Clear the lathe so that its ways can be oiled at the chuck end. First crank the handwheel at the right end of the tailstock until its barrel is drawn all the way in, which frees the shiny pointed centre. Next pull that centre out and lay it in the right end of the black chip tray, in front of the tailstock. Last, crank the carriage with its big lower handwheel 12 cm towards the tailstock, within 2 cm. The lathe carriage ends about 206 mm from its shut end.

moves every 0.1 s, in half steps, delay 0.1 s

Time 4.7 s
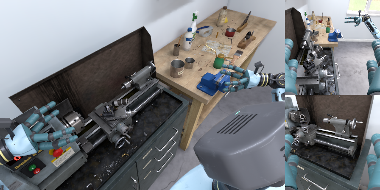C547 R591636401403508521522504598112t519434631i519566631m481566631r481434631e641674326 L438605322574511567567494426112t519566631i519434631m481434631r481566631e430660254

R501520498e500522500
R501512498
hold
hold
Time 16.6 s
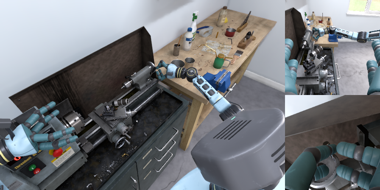C547 R513667459411513544498594467000t501501632i519513606m481513606r481487606e597664367 L438605322574510567568494426112t519566631i519434631m481434631r481566631e429662254

R464438522
R492424503t499500500
R515426485
R532432469t499499500r500497503
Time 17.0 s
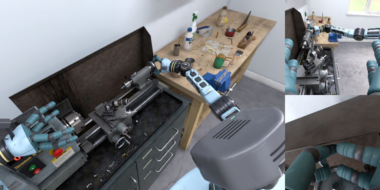C547 R507660465411514544498594467000t501502631i519513606m481513606r481491602e587654370 L438605322574510567567494426112t519566631i519434631m481434631r481566631e429662254

R554450449t499497501r500495505
R575466424r500495504
R578500419
R562538433t499499500r500499500
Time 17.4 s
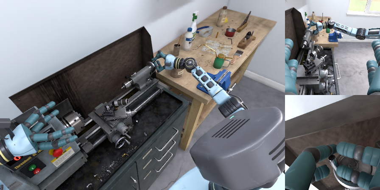C547 R513652460412514545498594467000t501500632i519513606m481513606r481487605e601658369 L438605322574510567567494426112t519566631i519434631m481434631r481566631e429662254

R533568463r500501500
R504584493
R479574518t500501500
R462556534t500502499
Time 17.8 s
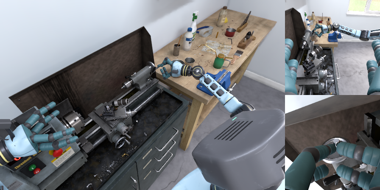C547 R520660452412514545498594467000t501498633i519513606m481513606r481487606e611664364 L438605321574510567567494426112t519566631i519434631m481434631r481566631e429662254

R447532549
R434516562t500503499
R433490560
R441462544
